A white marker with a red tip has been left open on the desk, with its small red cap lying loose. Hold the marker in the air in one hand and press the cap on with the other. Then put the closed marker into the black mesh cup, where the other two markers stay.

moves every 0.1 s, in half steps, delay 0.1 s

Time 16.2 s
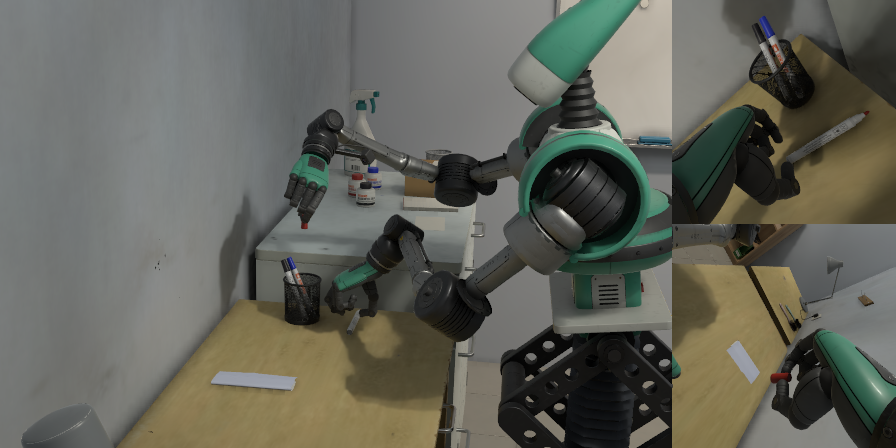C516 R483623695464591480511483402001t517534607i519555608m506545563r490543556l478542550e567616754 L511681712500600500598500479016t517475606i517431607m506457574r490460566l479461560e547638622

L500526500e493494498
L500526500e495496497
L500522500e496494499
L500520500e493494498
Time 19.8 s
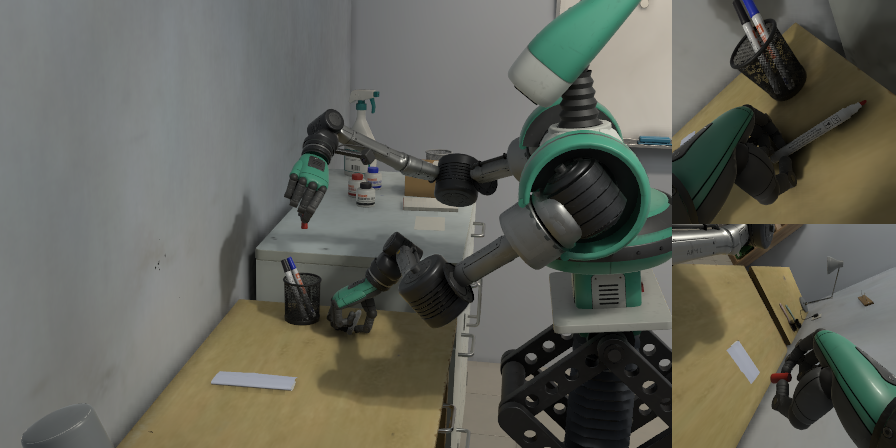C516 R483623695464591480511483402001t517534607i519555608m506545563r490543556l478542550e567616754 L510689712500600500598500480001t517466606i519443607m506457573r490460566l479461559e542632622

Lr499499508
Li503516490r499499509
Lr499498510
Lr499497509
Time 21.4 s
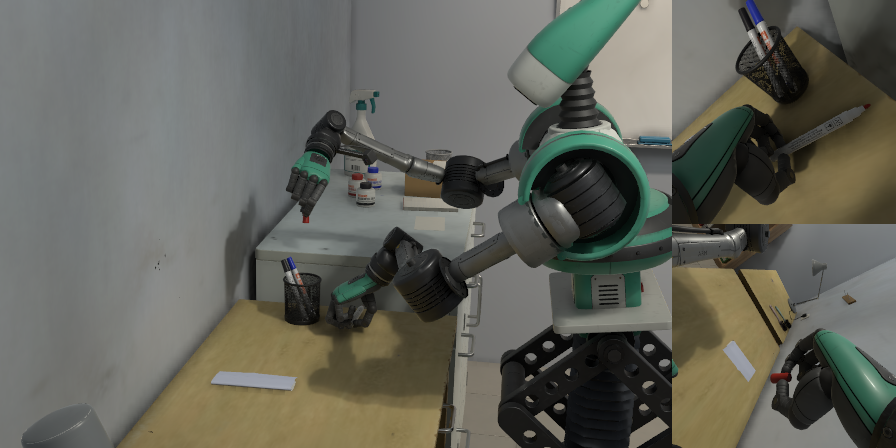C516 R484622705463588470506470405001t517534607i519555608m506545563r490543556l478542550e574618758 L510685712500600501598500480000t517464605i519443607m506457571r489452591l480461557e538629620

R504490561473510500500 L498436473526498496500
R505490563475510499500 L496432468532496496500
R505492563475510499500 L483432465538496495500
R504494561474510497500 L470434470540498494500
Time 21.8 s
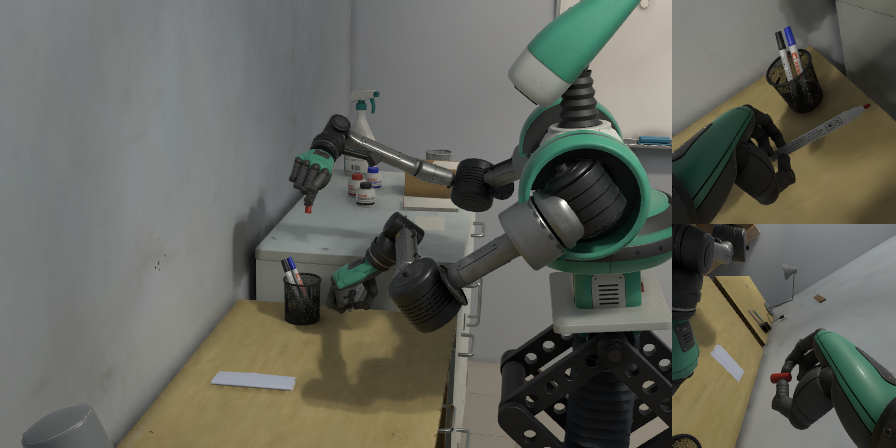C516 R485620718461581456499452412001t517534607i519555608m506545563r490543556l478542550e579621760 L510672708502598520598501482000t517464605i519443607m506457571r489452591l480461557e536631606

R504496560472510498500 L451444475540498494500e493500429
R504498555473510500500 L436452484541498496500e495496443
R503504549475510499500 L422458492541496496500
R502508541475510499500 L418462500538496495500
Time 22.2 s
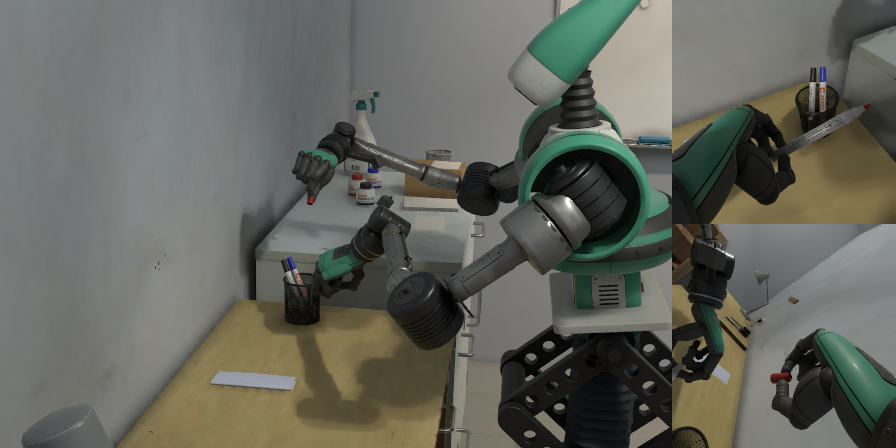C516 R486619729458571444493436423001t517534607i519555608m506545563r490543556l478542550e583623761 L500660704505588547599503484000t517464605i519443607m506457571r489452591l480461557e535631593

R500516521477508499500 L425468502534498496500
R499522502483506499500e511516495 L437472500527498498500
R497522490491504499500 L454476500516498499500
R498518486496502499500 L468476499508498500500
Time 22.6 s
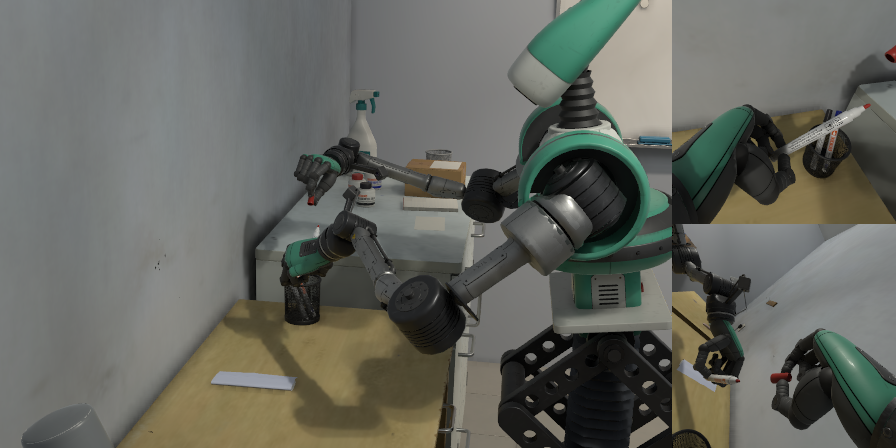C516 R485622733455563437489426434001t517534607i519555608m506545563r490543556l478542550e585626760 L485653705507576564599503486000t517464605i519443607m506457571r489452591l480461557e535631591

R499510490 L485486500
hold
hold
hold
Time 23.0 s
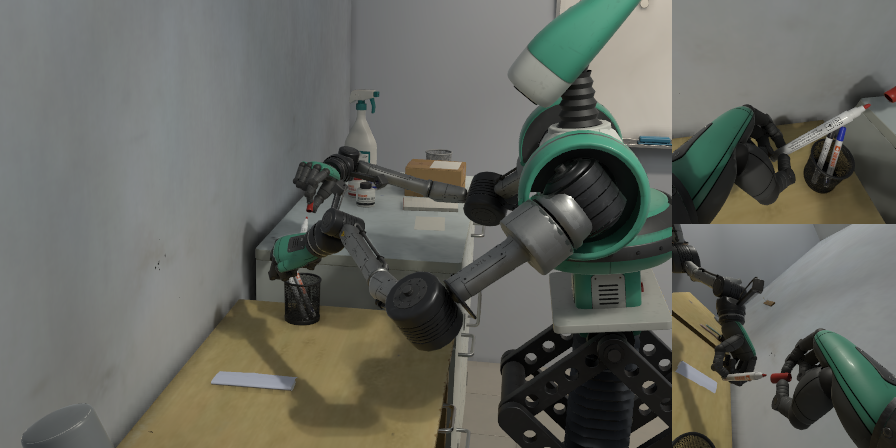C516 R485624731455562436489425435001t517534607i519555608m506545563r490543556l478542550e585627759 L482651705506575566599503487000t517464605i519443607m506457571r489452591l480461557e534630592

Lr502507500
hold
L500498500r501507500
Lr501507500
Lr500506501
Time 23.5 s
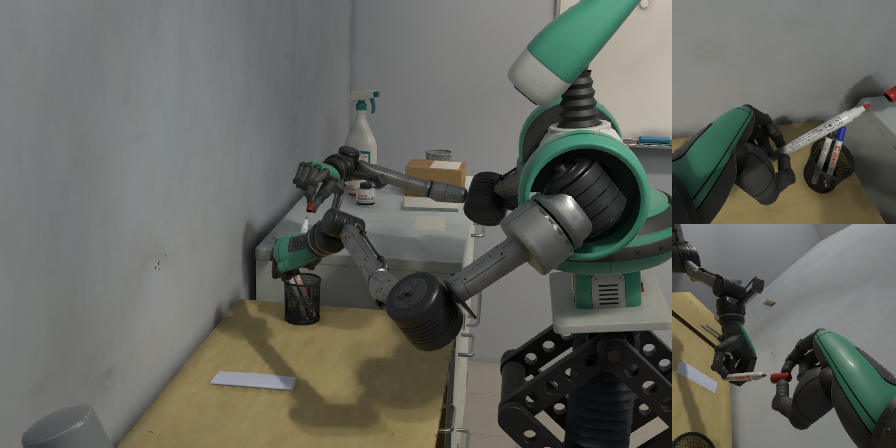C516 R485624731455562436489425435001t517534607i519555608m506545563r490543556l478542550e585627759 L482651706506575566599503487000t517464605i519443607m506457571r490460591l480461557e534630592

Lr500504502
hold
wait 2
Rt502505497i502493496 Lr500499505
hold
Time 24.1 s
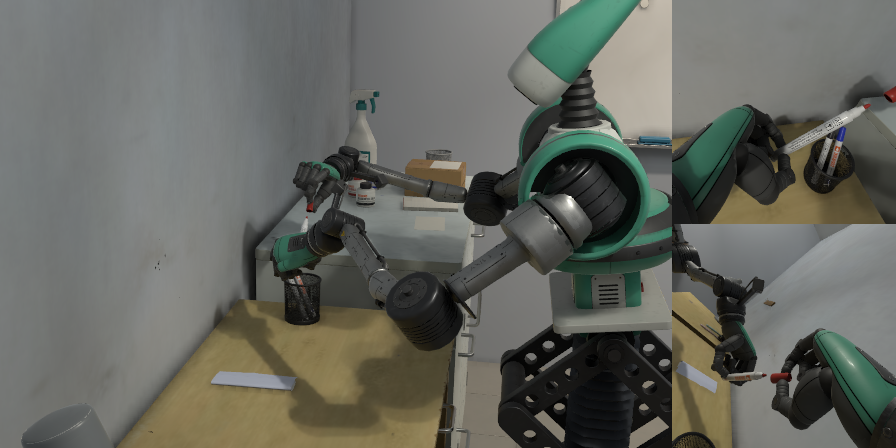C516 R485624731455562436489425435001t517534607i519555608m506545563r490543556l478542550e585627759 L482651706506575566599503487000t517464605i519443607m506457571r490464593l480461557e534630592

Lr500499505
Lr500499505
Lr500499505
Lr499499505
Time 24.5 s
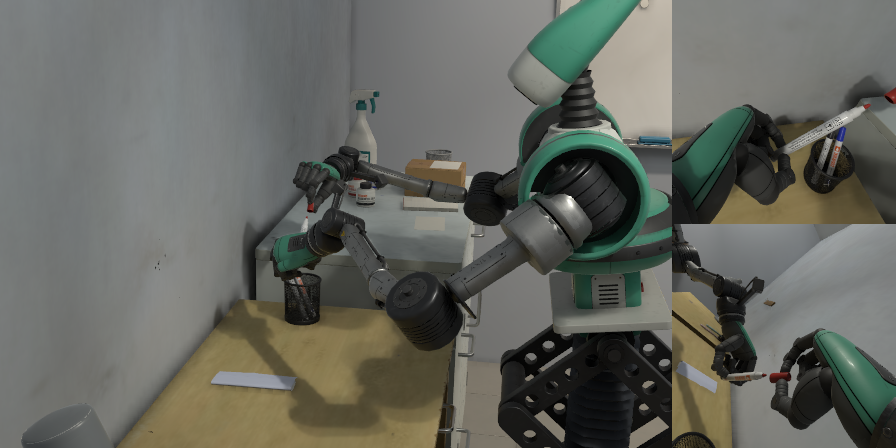C516 R485624731455562436489425435001t518534607i520556608m506545563r490543556l478542550e585627759 L482651706506575566599503487000t517464605i519443607m506457571r490462601l480461557e534630592

hold
hold
hold
R500500494497508509500
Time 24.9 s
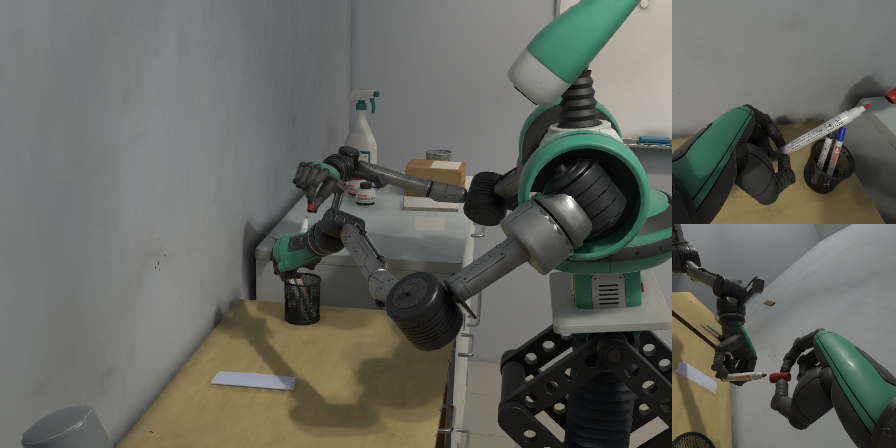C516 R485624731455562436489425435001t518534607i520556608m506545563r490543556l478542550e585627759 L482651706506575566599503487000t517464605i519443607m506457571r489462605l480461557e534630592

R501502489493516517500
R504504486490520522500
R504502486489520520500
R503504489494514514500
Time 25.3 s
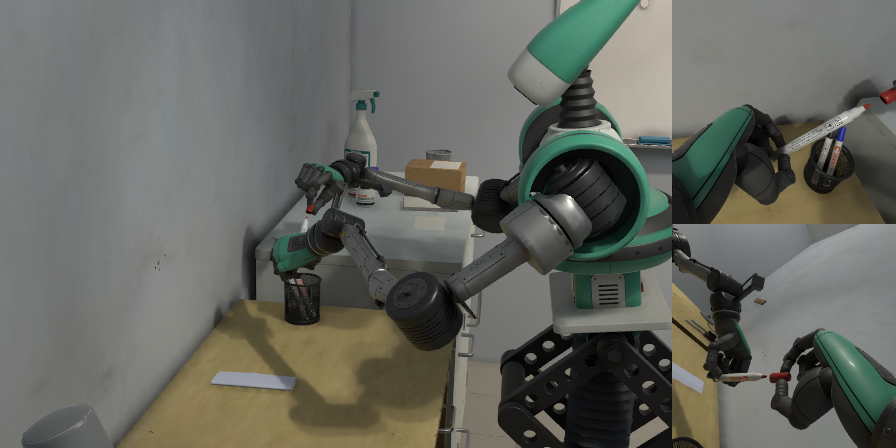C516 R485624730442553439490421440001t518534607i520556608m506545563r490543556l478542550e593634757 L482651706506575566599503487000t517464605i519443607m506457571r489462605l480461557e534630592

R501506489499510509500
R498510486500508508500
R499514482500506506500
R499514484
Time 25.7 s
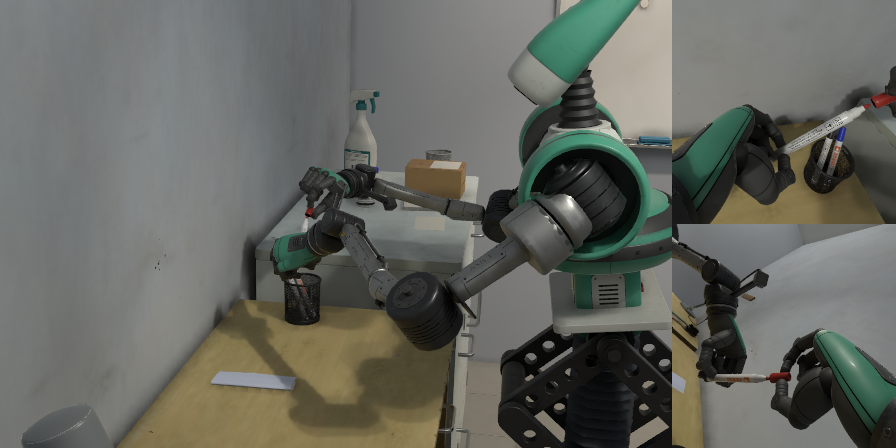C516 R484626727434548443492419442001t518534607i520556608m506545563r490543556l478542550e596638754 L482651706506575566599503487000t517464605i519443607m506457571r489462605l480461557e534630592

R498510486501502502500
R497508490
R498506492
R497502497
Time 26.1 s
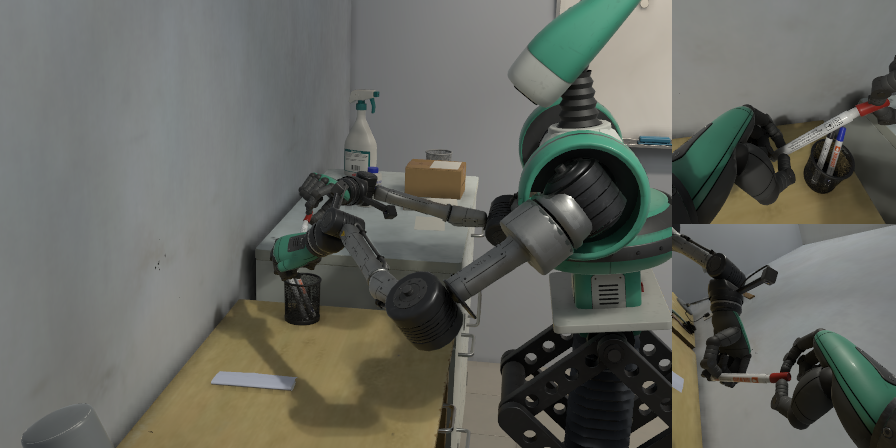C516 R484628725432548444492419442001t518534607i520556608m506545563r490543556l478542550e596639753 L482651706506575566599503487000t517464605i519443607m506457571r489462605l480461557e534630592

R497500497499498498500
R498500499498492494500
R498502499498486488500
R496504499498484486500
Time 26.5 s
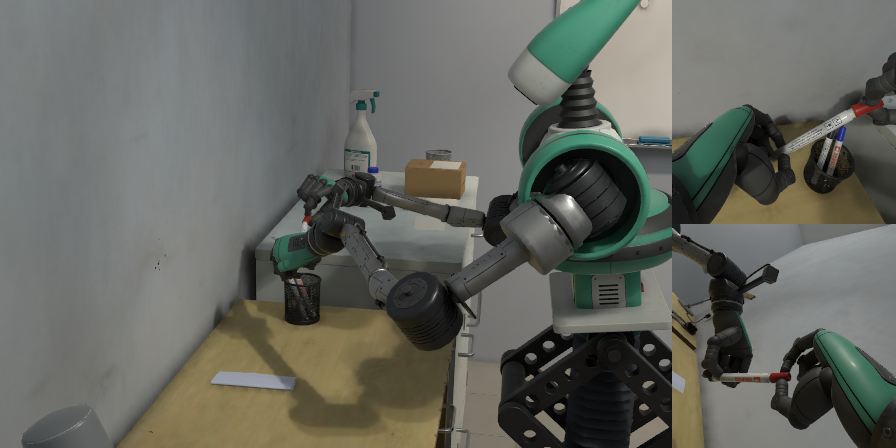C516 R483629724436549441492419442001t518534607i520556608m506545563r490543556l478542550e593638753 L482651706506575566599503487000t517464605i519443607m506457571r489462605l480461557e534630592

R498504499498484486500
R499502498499490490500
hold
hold
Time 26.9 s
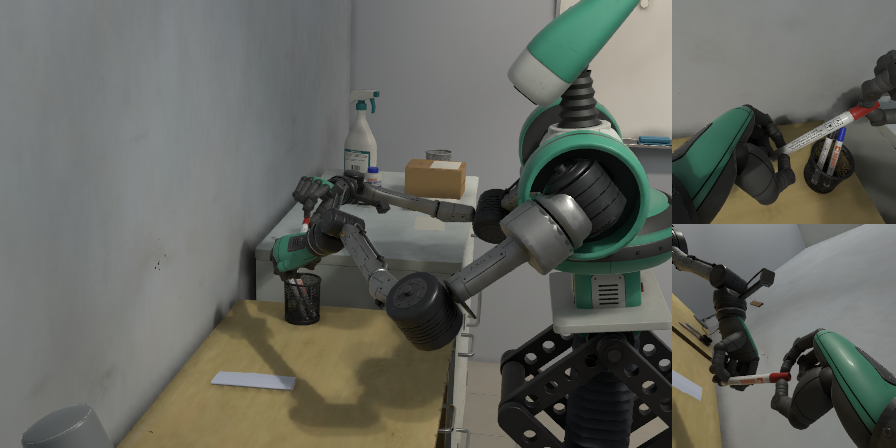C516 R483629723446553435490419442001t518534607i520556608m506545563r490543556l478542550e589635754 L482651706506575566599503487000t517464605i519443607m506457571r489462605l480461557e534630592

Rt501504498i500495497
Rt500501499i500498499
Rt500499500i500501500
Rt500498500
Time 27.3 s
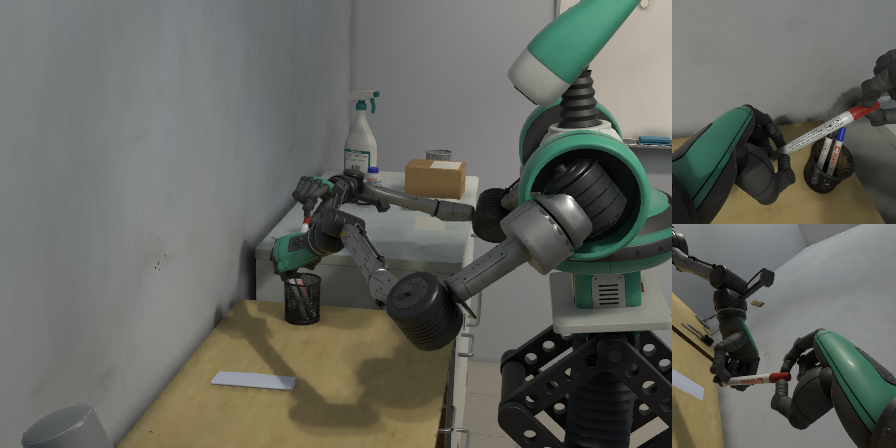C516 R483629723446553435490419442002t518534606i520556608m506545563r490543556l478542550e589635754 L482651706506575566599503487000t517464605i519443607m506457571r489462605l480461557e534630592

Rt500497500i500502500
Rt500497500i500502499
Rt500494501i500507500m500500502r500499501l500499501
Rt499491500i499512500m500499506r500499502l501497503
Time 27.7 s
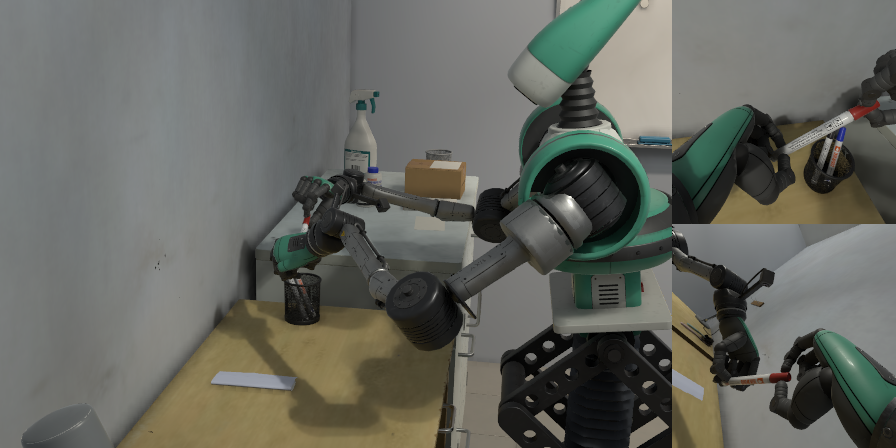C516 R483629723446553435490419442006t518530607i520558608m506545563r490543556l478542550e590635754 L482651706506575566599503487000t517464605i519443607m506457571r489462605l480461557e534630592

Rt499494500i498511500r500498506l500499504
Rm500500506r500499504l500499503
Ri498502500m500500506r500498506l500500506
Rr500499505
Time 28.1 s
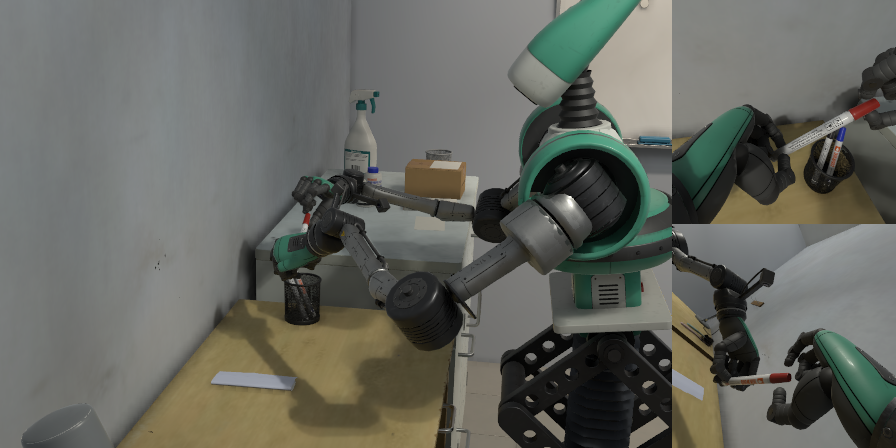C516 R483629723446553435490419442019t517523607i518570608m506544570r490541561l478540554e590635754 L482651706506575566599503487000t517464605i519443607m506457571r489462605l480461557e534630592

Ri499500500
Rm500500501
R499498498500498500500r500500501l501500501
R495498497506490492500
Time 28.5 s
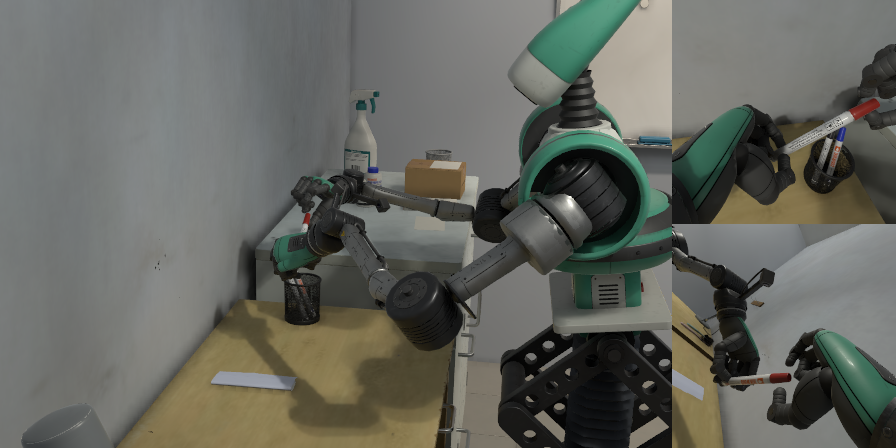C516 R483629723446553435490419442019t517523607i517570608m506544574r490540565l478540559e589635754 L482651706506575566599503487000t517464605i519443607m506457571r489462605l480461557e534630592

R492498494514482483500
R489500491518478478500
R488504487516478476500
R490508482511486482500
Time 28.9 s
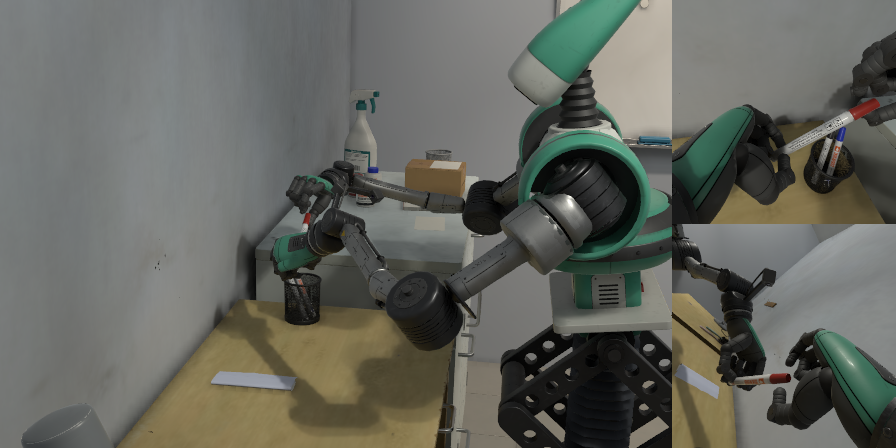C516 R482630722461564435489426434019t517523607i517570608m506544574r490540566l479539560e580628755 L482651706506575566599503487000t517464605i519443607m506457571r489462605l480461557e534630592

R493514477508492491500e480486498
R495522470
R492528467
R493530463
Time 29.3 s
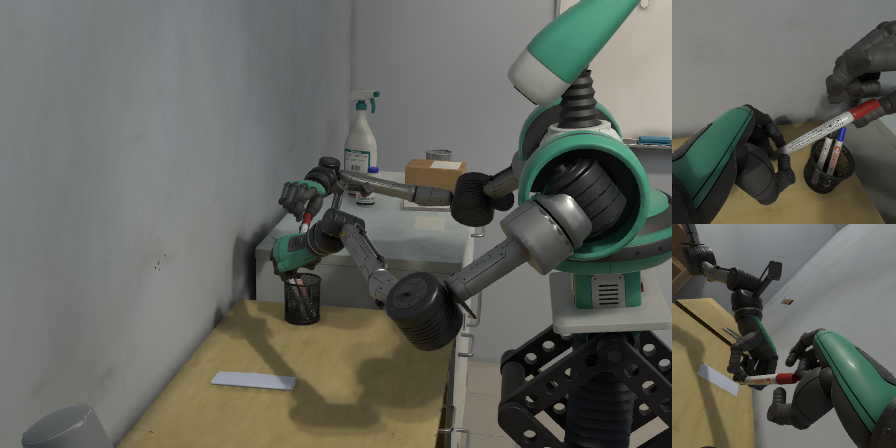C516 R481634717468570436489430430019t517523607i517570608m506544574r490540566l479539560e577628753 L482651706506575566599503487000t517464605i519443607m506457571r489462605l480461557e534630592

R493530464
R493524471
R495518478
R497514482
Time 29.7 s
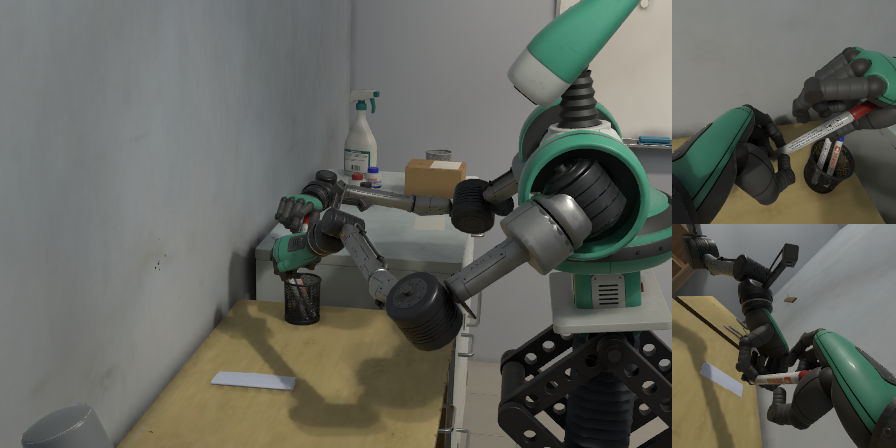C516 R479639710468570436489430430019t517523607i517570608m506544574r490540566l479539560e576630750 L482651705506575566599503487000t517464605i519443607m506457571r489462605l480461557e534630592

R497514482
R496514480
R496518480t499501500
R498520480
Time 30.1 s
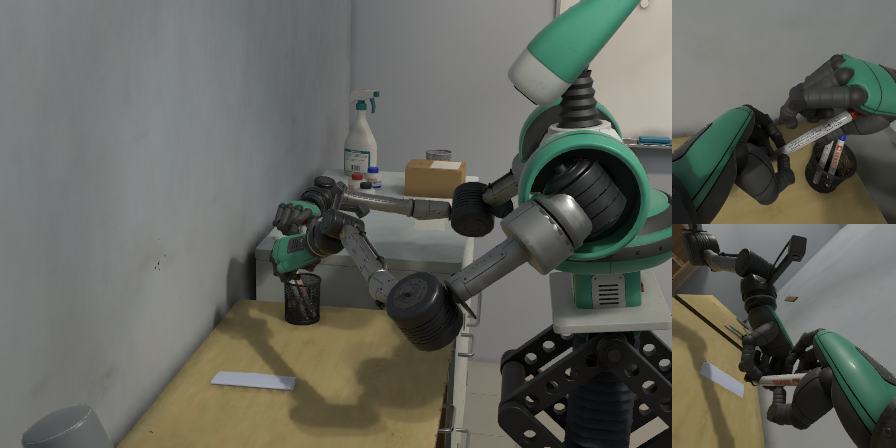C516 R478641707468569436489430430019t517523607i517570608m506544574r490540566l479539560e576631749 L482652705506575566599503488000t516464605i519443607m506457571r489462605l480461557e535630591

R498520480
R497520478
R497518478t500500499
R498520480 Lr500498504
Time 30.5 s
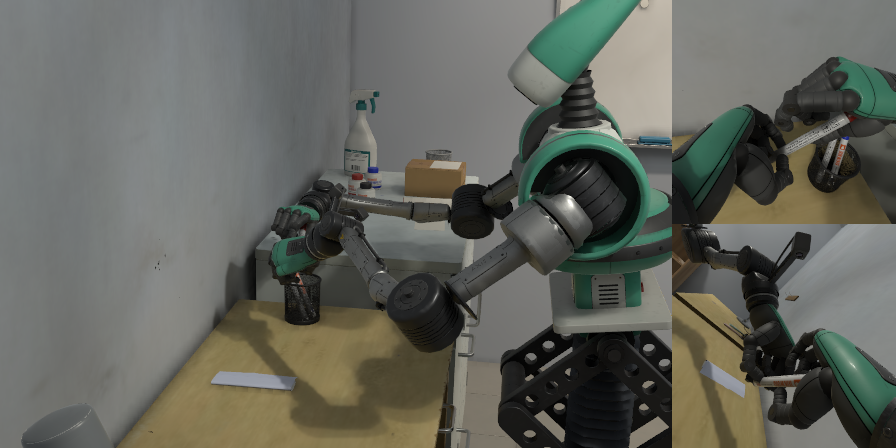C516 R477643705468570436489430430018t517524607i517570608m506544574r490540566l479539560e575632748 L481653704506575565599502488000t515463605i519443607m506457571r489462605l480461557e535630591

R498520480 Lr500498505
Rt500501500 Lr500497505
Lr499496505
Lr499495505
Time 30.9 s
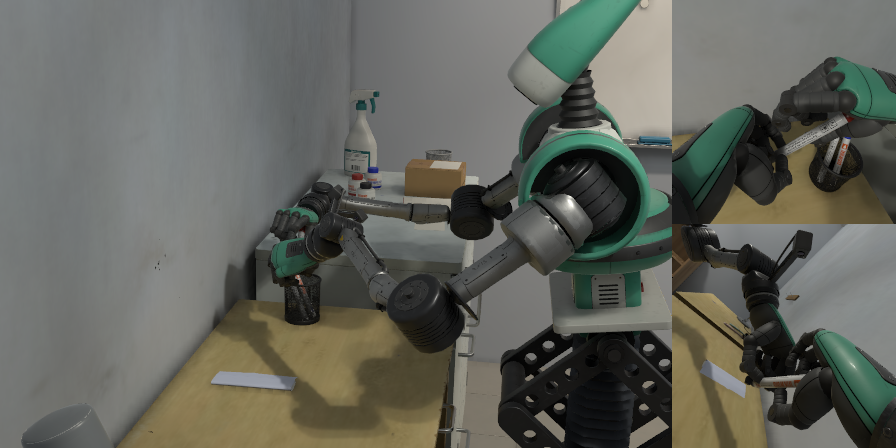C516 R477644704468570436489430430018t517524606i517570608m506544574r490540566l479539560e575632748 L481653703506575565599502488000t514463605i519442608m506457571r490461608l480461557e535630591

hold
R502514485 Lr500496502
R503508495
R506498506t501501500
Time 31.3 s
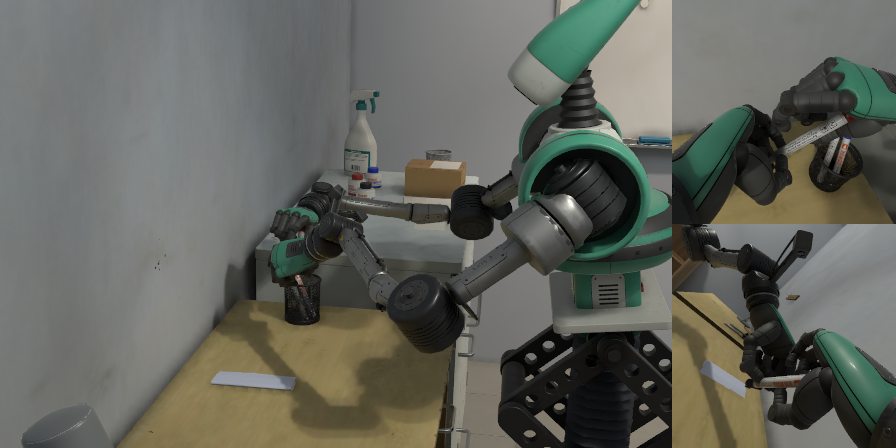C516 R477643704468570436489430429018t517524606i517570608m506544574r490540566l479539560e575632748 L481653703506575565599502488000t514463605i519442608m506457571r489457612l480461557e535630591

R508486519
R509476531 Lr500503497
R509464543 Lr501506494
R511456549e506478527 Lr500505496
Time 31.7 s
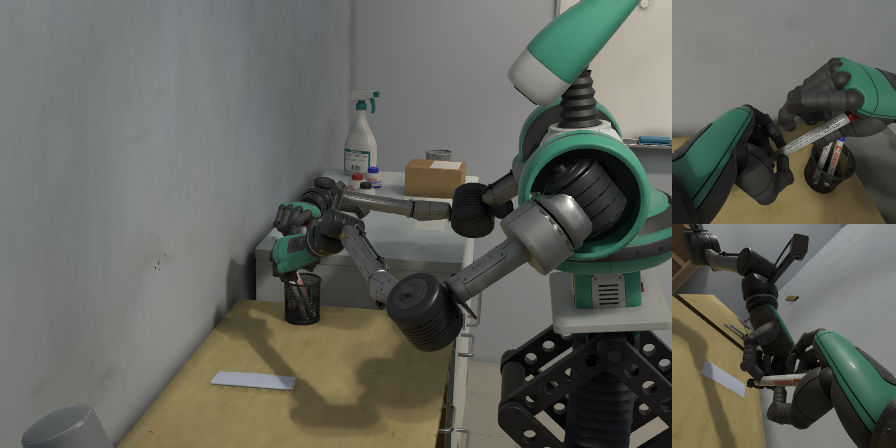C516 R479640709468570436488430430018t517524606i517570608m506544574r490540566l479539560e576630750 L482651706506575566599503487000t516463605i519443607m506457571r489458610l480461557e534630592

R513458548t499500500 Lr500501499
R512460545
R512470538495506506500 Lr500499501
R513480528493512512500t500499500
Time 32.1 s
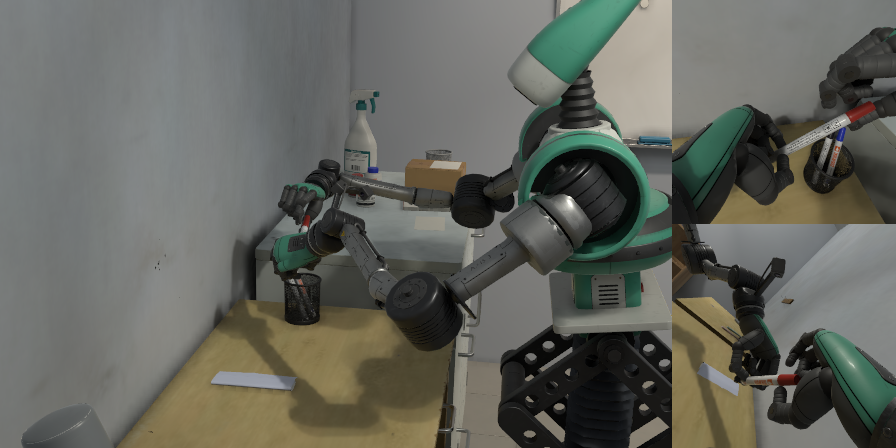C516 R481632719467569436489430430018t517524606i517570608m506544574r490540566l479539560e578627755 L482651706506575566599503487000t516463605i519443607m506457571r490460608l480461557e534630592

R515496516491518517500
R513500509489520520500
R509504503491514513500
R504500499495506506500
